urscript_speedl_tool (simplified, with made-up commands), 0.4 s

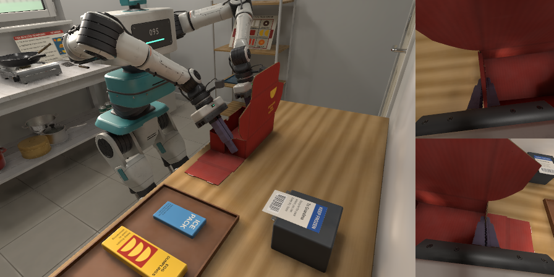R 63 445 711, 52 79 -33, -54 0 -84, 2. L 165 458 920, 23 96 -14, -54 0 -84, 10. Base. Camera 480, -3 50 87, 100 5 0

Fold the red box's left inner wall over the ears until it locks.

right: speedl(in_tool([0.004, -0.001, -0.001, 0.00, -0.10, 0.00]), a=5)
right: rq_move(255)
left: speedl(in_tool([0.000, 0.000, -0.002, 0.00, 0.00, 0.00]), a=5)
left: rq_move(255)
set_base([0.000, 0.000, 0.000])
